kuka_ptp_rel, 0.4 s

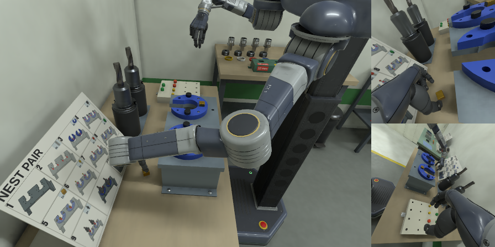R joints 96 80 -73 100 117 -92 -62, 340 -362 291, 0 0 -100, 35 94 0, 52, tips 14 13 124, 23 80 125, 6 80 125, -10 40 66, -22 40 59. L joints 47 72 -102 49 126 -66 -72, 533 261 69, -22 -10 -97, -44 90 0, 33, tips 15 -14 124, 15 -80 125, 6 -44 75, -10 -40 66, -21 -39 60. Torso joints 623. Base. Camera 379 738 656, 1 -77 -64, -100 -5 3

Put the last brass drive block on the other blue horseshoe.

R: PTP_REL {A1 0.00, A2 0.05, A3 0.06, A4 0.01, A5 0.05, A6 -0.03, A7 0.05}
R: GRIP(51.7)
L: PTP_REL {A1 -1.53, A2 -2.75, A3 -0.10, A4 -4.03, A5 0.28, A6 0.59, A7 -2.43}
L: GRIP(33.5)
